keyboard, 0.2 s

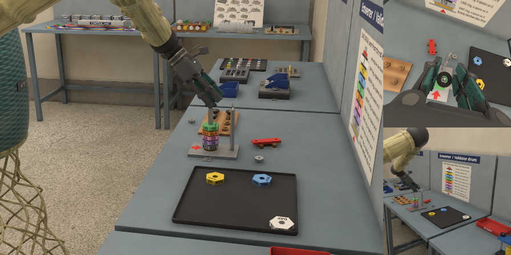R 64 407 1312, 66 74 -13, -19 0 -98, 35. Base. Camera 591, 0 36 93, 100 1 0

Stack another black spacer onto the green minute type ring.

> a1 f14 w1 x10
